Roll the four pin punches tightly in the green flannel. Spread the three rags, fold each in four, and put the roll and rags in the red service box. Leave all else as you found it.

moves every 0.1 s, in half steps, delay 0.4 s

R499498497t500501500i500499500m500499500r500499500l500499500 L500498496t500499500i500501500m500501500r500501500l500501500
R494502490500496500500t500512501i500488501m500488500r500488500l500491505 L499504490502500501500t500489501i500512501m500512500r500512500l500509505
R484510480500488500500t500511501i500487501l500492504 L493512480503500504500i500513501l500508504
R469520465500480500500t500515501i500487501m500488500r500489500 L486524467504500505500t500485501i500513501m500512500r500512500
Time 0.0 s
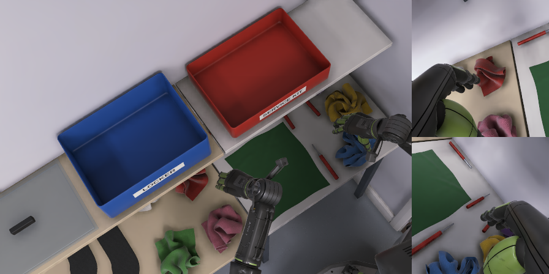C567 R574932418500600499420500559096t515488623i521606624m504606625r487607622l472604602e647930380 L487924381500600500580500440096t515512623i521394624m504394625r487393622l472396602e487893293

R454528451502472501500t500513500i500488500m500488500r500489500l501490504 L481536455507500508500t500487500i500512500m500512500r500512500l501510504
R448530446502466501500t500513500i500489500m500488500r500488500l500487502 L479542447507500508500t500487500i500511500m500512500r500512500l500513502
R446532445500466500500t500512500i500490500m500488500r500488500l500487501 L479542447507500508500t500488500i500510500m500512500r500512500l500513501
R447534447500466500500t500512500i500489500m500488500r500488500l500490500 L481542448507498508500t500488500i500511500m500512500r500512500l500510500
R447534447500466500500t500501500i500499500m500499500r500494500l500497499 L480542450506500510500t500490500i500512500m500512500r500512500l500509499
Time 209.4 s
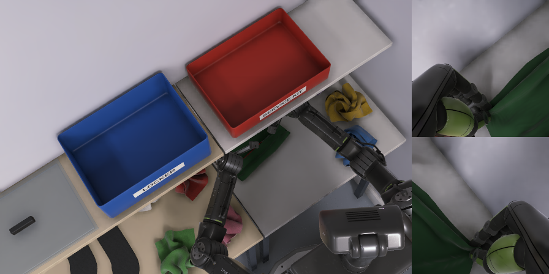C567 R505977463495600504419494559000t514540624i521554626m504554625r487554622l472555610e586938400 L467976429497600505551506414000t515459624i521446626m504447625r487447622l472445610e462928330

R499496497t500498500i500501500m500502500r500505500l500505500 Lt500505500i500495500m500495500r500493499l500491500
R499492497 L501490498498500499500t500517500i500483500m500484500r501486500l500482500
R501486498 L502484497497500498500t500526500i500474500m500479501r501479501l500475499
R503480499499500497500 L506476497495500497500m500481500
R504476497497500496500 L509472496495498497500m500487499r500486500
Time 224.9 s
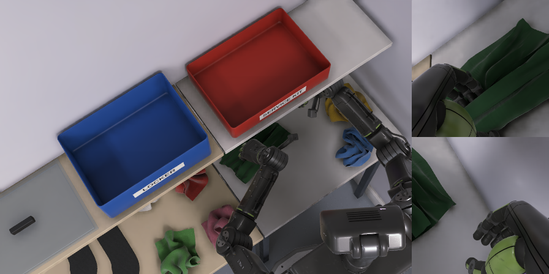C567 R533964466499600501409499542026t515526624i521567625m504568625r488569622l472570609e605934405 L500977424504600496567495426050t516488625i521422625m504423625r487425621l472427609e480934338

L497506496492502493500
L497506496493500496500t500489499
L500506496495500497500l500501500
Lm500504500
hold
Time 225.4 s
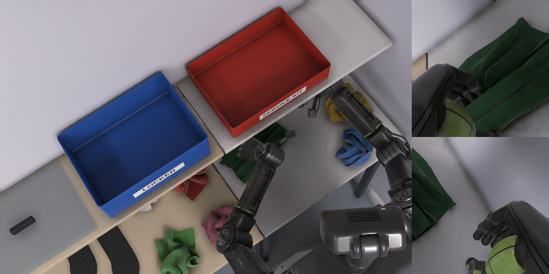C567 R533964466499600501409499542026t515526624i521567625m504568625r488569622l472570609e605934405 L500977424508599492566489426049t515487625i521423625m504423625r487425622l472427609e480933339

Lt500492499i500505500
Li500506500l500501500
hold
hold
L501508494495500497500
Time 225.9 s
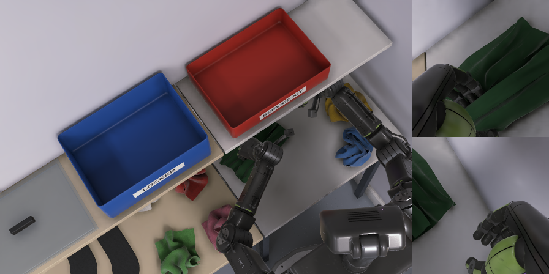C567 R533964466499600501409499542026t515526624i521567625m504568625r488569622l472570609e605934405 L500976424509599490566487426047t515486624i521424625m503424625r487425622l472428609e480932340

L500508496493500496500
L500508496493500496500
L498508495494500494500t500491499
L498508495494500494500e499492506
L499508497493500496500t500490499i500506499m501504499r500501500l500501500e495486509
L499508497493500496500t501489499i500506499e495488509
Lt501490499e496490507
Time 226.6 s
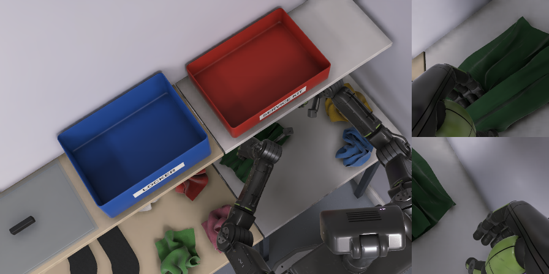C567 R533964466499600501409499542026t515526624i521567625m504568625r488569622l472570609e605934405 L500976425510599488566485427046t515486624i520424625m503425625r487425622l472429609e480931341

Lt501491499i500504500
hold
Lr500501500
hold
hold
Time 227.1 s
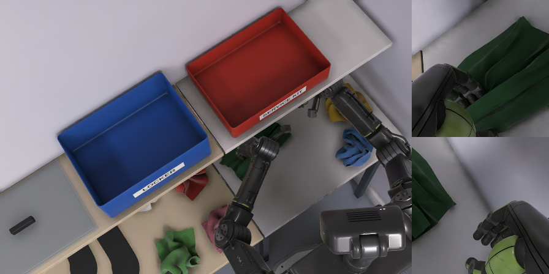C567 R533964466499600501409499542026t515526624i521567625m504568625r488569622l472570609e605934405 L499976425513598485566480427045t515485624i520426625m504426625r487426622l472429609e479928343

hold
hold
hold
hold
hold
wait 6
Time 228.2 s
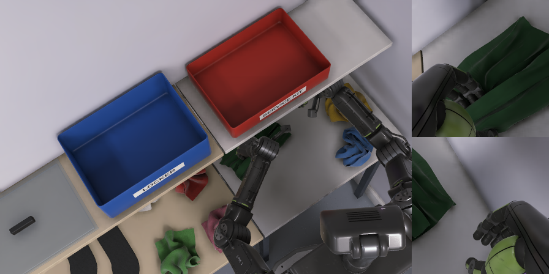C567 R533964466499600501409499542026t515526624i521567625m504568625r488569622l472570609e605934405 L499976425513598485566480427044t515485624i520426625m504426625r487426622l472429609e479928343

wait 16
L501504494498500499500
L502500492502500501500t500494500i501502500m499500500r500499500l500497501
L503492490504502505500t500499500i501496500m500495500r500494500l500491501
L504484489507502508500t500504500i501492500m500492500r500491500l500487500
L508476486512502511500t500506500i500493500m500492500r500492500l501489499
L512474482515502511500t500505500m500495500
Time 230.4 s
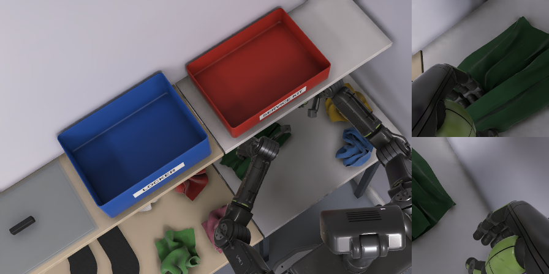C567 R533964466499600501409499542026t515526624i521567625m504568625r488569622l472570609e605934405 L499976425513598485566480427044t515485624i520426625m504426625r487426622l472429609e478928343

L514476476515502511500
L519480470514502512500l500499500
L524484465512504511500
L528488463511504509500
L529492461509502508500e496512486
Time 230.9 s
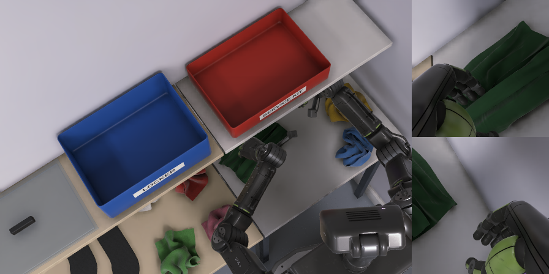C567 R533964466499600501409499542026t515526624i521567625m504568625r488569622l472570609e606934405 L501972423505600494566492425057t515489624i521417625m504417625r487417622l473416609e476930340

L527494460508502507500e497510489
L523494467506502506500
L516496475504502505500
L508498486
L503498495
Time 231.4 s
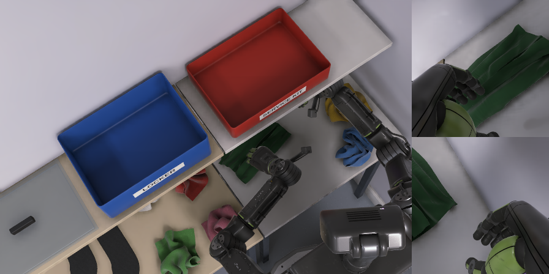C567 R533964466499600501409499542026t515526624i521567625m504568625r488569622l472570609e605934405 L508969414496600506564507423058t515489624i521417625m504417625r487417622l473414609e475934335

hold
hold
hold
Lt516494501i501490499m500496501r500499500
Lt542470494i502471495m500481502r500489500l499497499
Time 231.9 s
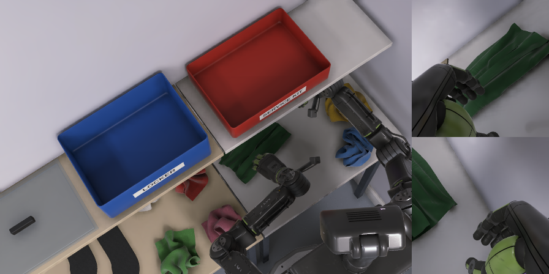C567 R533964466499600501409499542026t515526624i521567625m504568625r488569622l472570609e605934405 L511968409492599509562512423058t515489624i521417625m504417625r487417622l473414609e475936333

Lt554447478i504451481m500456496r498468496l495487495
L499498497t538430460i505453475m500442481r496449484l491476489
Lt502432454i503473482m500452476r496455480l490472483
Lt486455468i502489491r498476485l492476482
Lt484477484i501494494m501489490r499490491l496486486
Lt492493496r499493493
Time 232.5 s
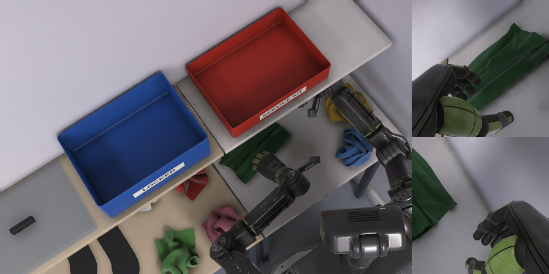C567 R533964466499600501409499542026t515526624i521567625m504568625r488569622l472570609e605934405 L511968409492599509562512423058t555465620i523389620m504396627r487404622l471410608e475936333

R497498496t500498500i500501500m500501500r500501500l500501500 L500498496t495498500
R487496490500502500500 L500500491500504500500i500499498
R474496485498506499500t500499500i500501500 L503502483500510500500t499500500
R458496477500510500500 L506504473500514500500
R448496471500512500500 L508506470498518499500
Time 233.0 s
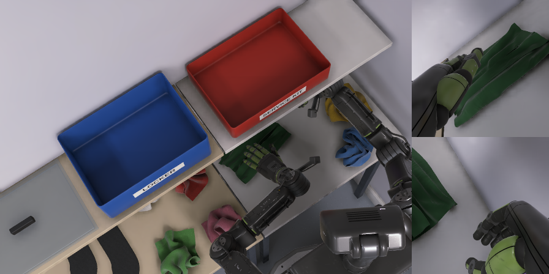C567 R533964466499600501409499542026t515526624i521567625m504568625r488569622l472570609e605934405 L511968409492599509562512423030t559397574i527358599m504347603r483360602l461379587e475936333

R443498466500512500500 L510508466498518499500
R442496468500512500500 L510508466498518499500
R442498468501512498500 L509510468499518497500
R442498468501512498500 L508512470499520497500
R444500469500512500500 L505516471498518499500e476496477
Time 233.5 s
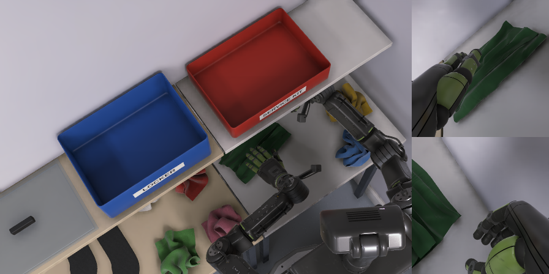C567 R524964462500600500412500548029t515525624i521568625m504569625r488570622l472571609e600936404 L513969404493599509554511417030t556396574i527357597m505346602r482355598l461380589e472937329

R444504469500512500500 L504518472498516499500
R444508469500512500500 L504518477500516500500
R444512469500512500500e467494498 L504522481500514500500
R448514471500512500500e478484511 L502522485500512500500
R451516473500510500500e475488504 L501520489500510500500
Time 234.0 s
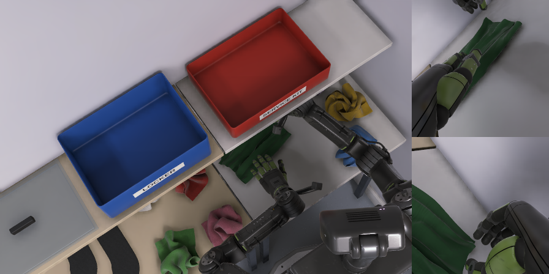C567 R509964453500600500419500558029t515525624i521568625m504569625r488570622l472571609e589937401 L515973396496600509539510408030t556396574i527356596m505346602r482355598l461380589e466938322

R459518475500508500500e471496491 L499518493500508500500
R468520480502506501500 L498518495500506500500
R478520486502504501500 L499516497
R488524489500504500500 L498512499500502500500
R496524495 L499508502
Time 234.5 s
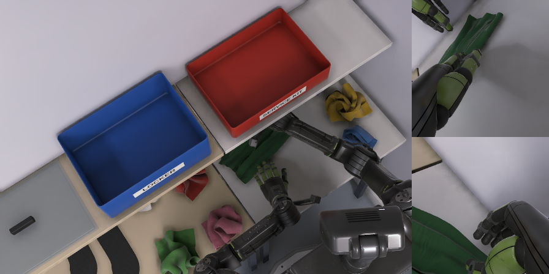C567 R494968445501600499425501567029t515525624i521568625m504569625r488570622l472571609e580936400 L516979391497600509527509404030t556396574i527356596m505346602r482355598l461380588e462938317

R499522497 L498506503
R501516498 L499504502
R501512498 L497502501
hold
L500500500
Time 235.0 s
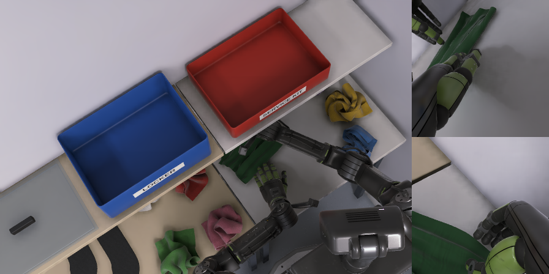C567 R488974442501600500428501570029t515525624i521568625m504569625r488570622l472571609e575937397 L515984391497600509524509403030t556396574i527356596m505346602r482355598l461379588e462938315

hold
hold
L501498498
hold
R502498501
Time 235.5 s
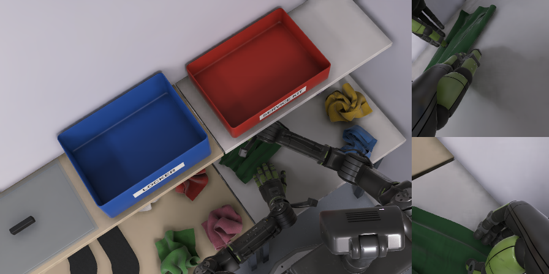C567 R488977442501600500428500570029t515525624i521568625m504569625r488570622l472571609e575938396 L515985392497600509524509403030t556396574i527356596m505346602r482355597l461379588e462938315

L503498499
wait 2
Ll499498497
hold
R503498499 L501500498
L501502498
R501500498 L501502498
R501502498 L502502497
R502502497 L502504497
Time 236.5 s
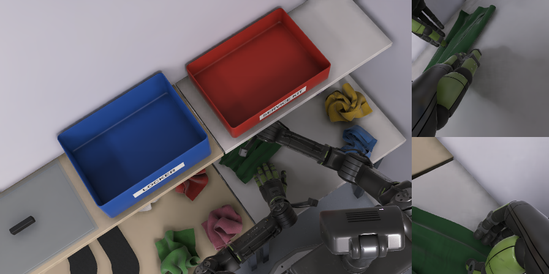C567 R488977442500600500428500570029t515525624i521568625m504569625r488570622l472571609e575937396 L515985392497600509524509403030t556396574i527356596m505346602r482355597l460379588e462938315

Lr500501501
L501502498
Lr500501501
hold
hold
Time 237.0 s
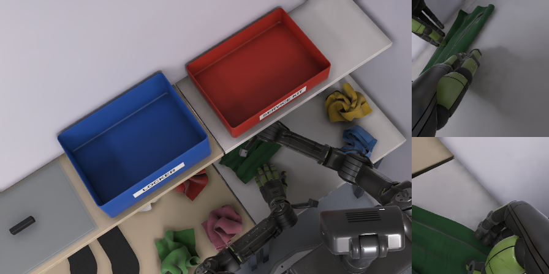C567 R488978442500600500428500570029t515525624i521568625m504569625r488570622l472571609e576938396 L515985392497600509524510403030t556396574i527356596m505346602r482354597l460379588e462939314

R501500498
R501502498
R501504498 Ll500498497
R501504498 Lm499501500
R501504498499500502500
Rm500501500
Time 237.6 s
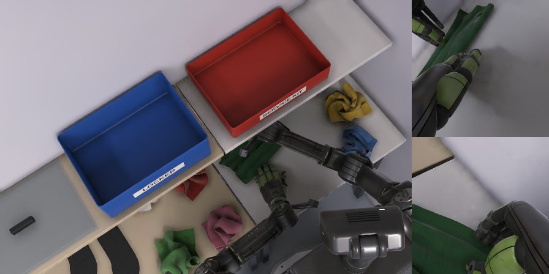C567 R488978442500600500428500570029t515525624i521568625m504569625r488570622l472571609e576938396 L515986391497600509524510403030t556396574i527356596m505346602r483355598l460379588e462939314

Ri500501501
Lr499501500
hold
Rt500505500i500495500m500496500r500494500l500495500
R504506497i500495500 Lr499500500
Rt500505500i500494500m500495500r500494500l500495500 Lr499499499
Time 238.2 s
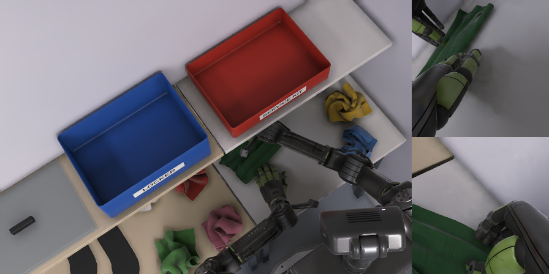C567 R488979442499600500428500570028t515525624i521568625m504569625r488570622l472571609e576938396 L515986391497600509524510403030t556396574i527356596m504347601r483355598l461379588e462939314

Rt500504500i500494500m500495500r500494499l500495500 Lr499500501
Rt500504500i500495500m500495500r500494500l500495500 Lr500500501
Rt500504500i500494500m500495500r500494500l500495500
Rt500504500i500494500m500495500r500495500l501495500
Rt500504500i500494500m500495500r500494500l501495500
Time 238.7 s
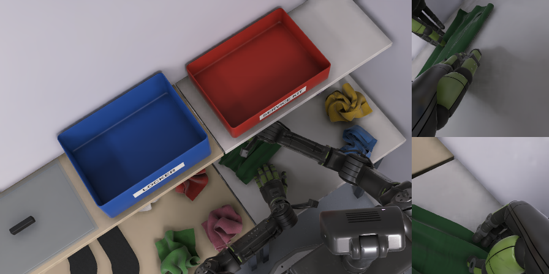C567 R488979442499600500428499570019t515529624i521562626m504564625r488563622l472566609e576938396 L515986391497600509524510403030t556396574i527356596m504347601r482355597l461379588e462939314

Rt500505500i500494500m500495500r500494500l500495500
Rt500505500i500494499m500495500r500494500l500495500
Rt500505500i500494499m500495500r500494500l500495500
Rt500506500m500495500l500495500
R504506497t500501500m500495500l500495500
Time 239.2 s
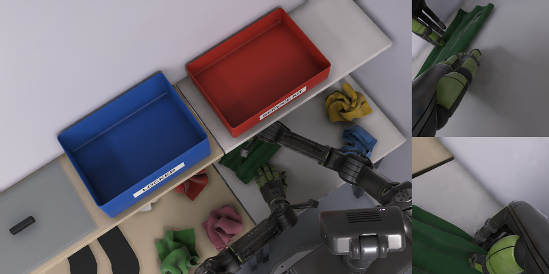C567 R488979442499600500428499570005t515535624i521554626m504556625r487554622l473558609e576938396 L515986391497600509524510403030t556396574i527356596m504347601r482355598l461379588e462939314

Rt500504499i500497499m500499500
Rt501516495i499491497m500496498
R504506497t503527489i498485494m501494496 Lr500500499
Rt504535483i498480491m501491495
hold
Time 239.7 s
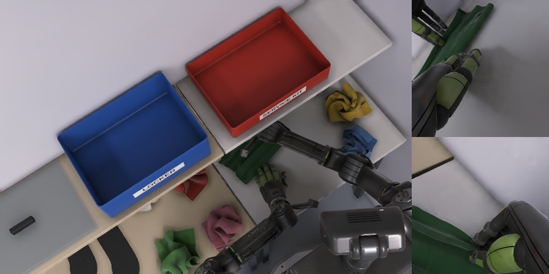C567 R488979442499600500428500570000t515537625i521551626m504550626r487548622l472550609e576938396 L515986391497600509524510403030t556396574i527356596m504347601r482355598l461379588e462939314

Ri500480491
R504504497 Lm500500501
hold
R505506496 Lr500500501
hold
hold
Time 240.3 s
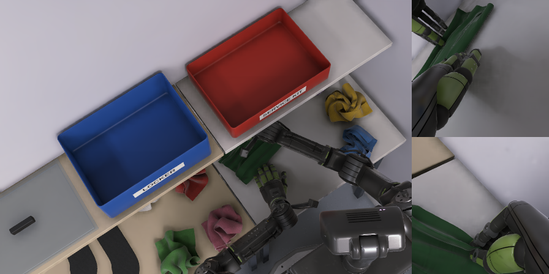C567 R488979442499600500428500570000t514539625i520551626m504550625r487547622l472549609e576938396 L515986391497600509524509403030t556396574i527356596m504347601r482355597l461379588e462939314

R505506496
hold
R506506497
R506506497
hold
hold
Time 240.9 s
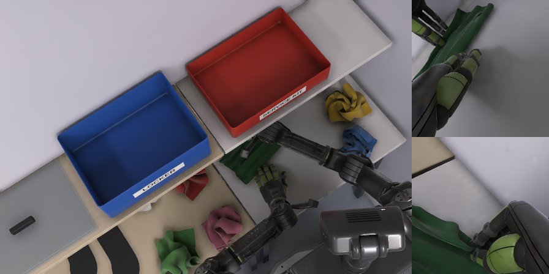C567 R489979442499600500428500570000t514540625i522550626m504550625r487547622l472549609e576938395 L515986391497600509524510403030t556396574i527356596m504347602r483355598l461379588e462939314

hold
hold
Lr499500500
hold
Ll499498497
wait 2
R505500496501500498500 Ll500498498
R505494496503500499500
R504486497503500502500
R502476497503500504500 Ll500498498
R505474496504500505500
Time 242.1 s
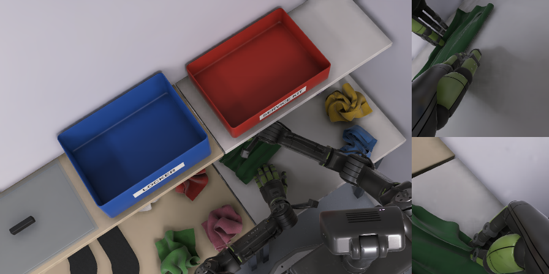C567 R489979441499600500428500570000t514540625i522550626m504550625r487547622l472549609e577939395 L515986391497600509524510403030t556396574i527356596m504347602r482355597l460379587e462939314

R506476494505500503500
R508476491505500503500
R509476489504500505500e518500508 Lr500501500
R510478490503500504500e519500511
R509478491503500504500e514502503
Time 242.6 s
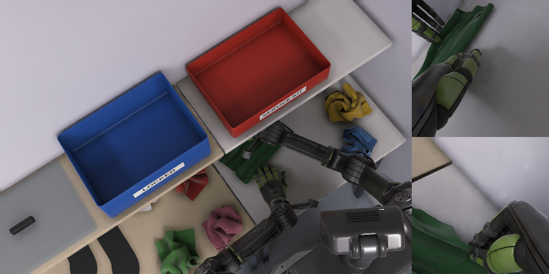C567 R490975441497600503428496569000t514540625i522550626m504550625r487547622l472549609e579939395 L515986391497600509524510403030t556396574i527356596m504347602r482355597l460376585e462939314

R509480489504500505500e513504498
R509480489505500503500 Lr500499500
R510480487503500502500
R510480487503500504500
R511480488504500505500
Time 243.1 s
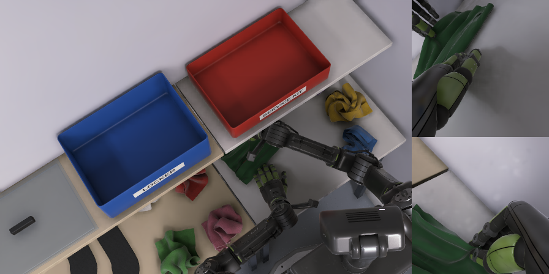C567 R492969439494600506428491569000t514540625i522550626m504550625r487547622l472549609e583940396 L515986391497600509524509403030t556396574i527356596m504347602r482356597l460376585e462939314

R513480489504500505500
R514480487503500504500
R513482485503500502500
R512482484505500503500 Lr501500500
R513484485504500505500
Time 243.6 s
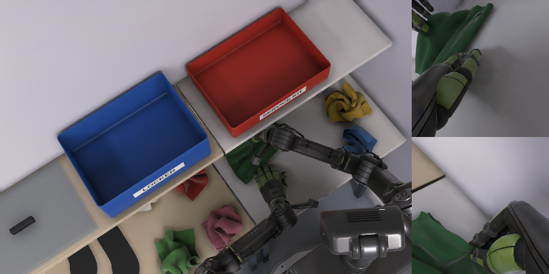C567 R494964436490599511429485569000t514540625i522550626m504550625r487547622l472549609e587942395 L515986391497600509524509403030t556396574i527356596m504347602r482355597l460376585e462939314

R511486488503500504500 Lr500501500
R508488491
hold
hold
hold
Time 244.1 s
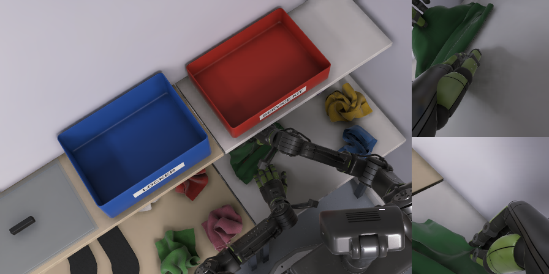C567 R497960433487598514429481568000t514540625i522550626m504550625r487548622l472549609e591943394 L515986391497600509524509403030t556396574i527356596m504347602r483355597l460376585e462939314

hold
Lr500499500
R502496497502500501500
R503496495
R506496494
R509494491
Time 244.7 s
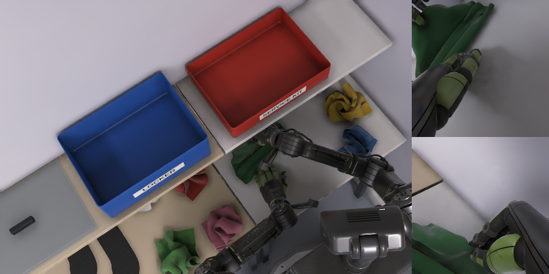C567 R498959432486598514430480568000t514540625i522550626m504550625r487547622l472549609e592944394 L515986392497600509524509403030t556396574i527356596m504347602r483356597l460376585e462939314

R510492490 Lr499500500
R511492488
R511494488 Lr499501500
R512494486
R512496486 Lm500500499
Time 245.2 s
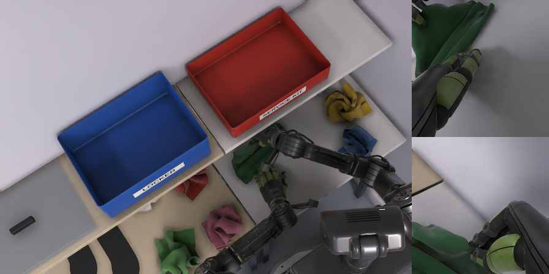C567 R499959431486598515430480568000t514540625i522550626m504550625r487547622l472549609e593944393 L515986391497600509524509403030t556396574i527356596m504347602r483355597l460376585e462939314

R511496488
R511496488501500503500 Lm500499499r500499500
R511494488 Lm500500501
R512494486
R512496486 Lm500499500
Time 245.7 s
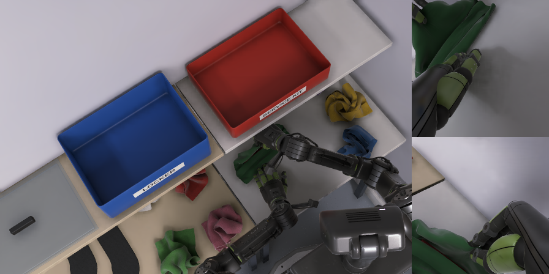C567 R502957428486598515430479568000t514540625i522550626m504550625r487547622l472549609e596945392 L515986391497600509524509403030t556396574i527356596m504347602r482356597l460376585e462939314

R511498488 Lm500499499
R511498488
R512496486 Lm500499498
R509498489
R507498492 Lm499498497
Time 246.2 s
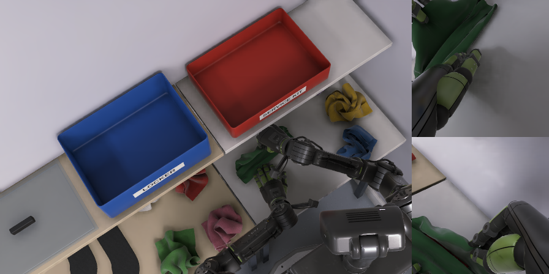C567 R505957425484598515430478568000t514540625i522550626m504550625r487547622l472549609e599946391 L515986391497600509524509403030t556396574i527356596m505347603r482355597l460376585e462939314

hold
Lm499497496
Lm499497495
Lm499497495
Lm499497495
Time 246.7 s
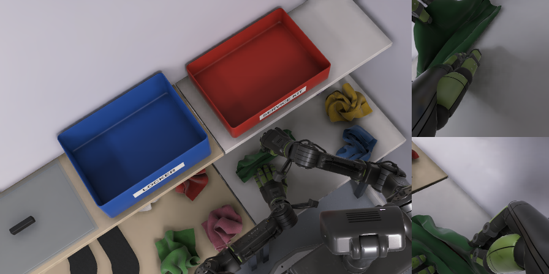C567 R508957422484598515430478568000t514540625i522550626m504550625r487547622l472549609e601947390 L515986392497600509524510403029t556396574i527356596m505348604r482355597l460376585e462939314

Lm499497494
Lm499497493
Lm499496492
Lm499496492
Lm500499496
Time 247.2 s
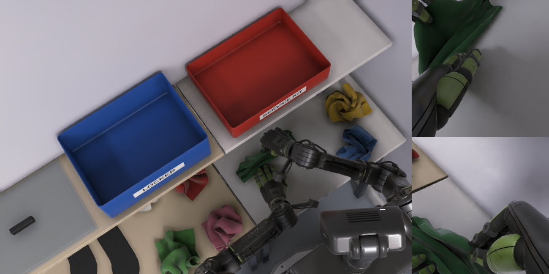C567 R508957422485598515430478568000t514540625i522550626m504550625r487547622l472549609e602947390 L515986391497600509524510403030t556396574i527356596m505347603r482355597l460376585e462939314

Lm500499498
Lm500501502
Lm500502505
hold
R501498494
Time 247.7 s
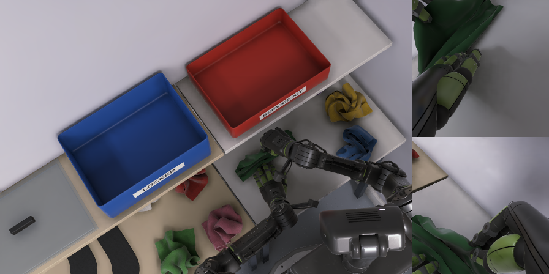C567 R508957422485598515430478568000t514540625i522550626m504550625r487547622l472549609e602947390 L515986391497600509524509403031t556396574i527356596m504344596r482355597l460376585e462939314

R503500490498502499500
R503502486497506496500 Lm501502503
R503502483497508496500
R504504481495508497500
R504504481496506495500 Lm500502503
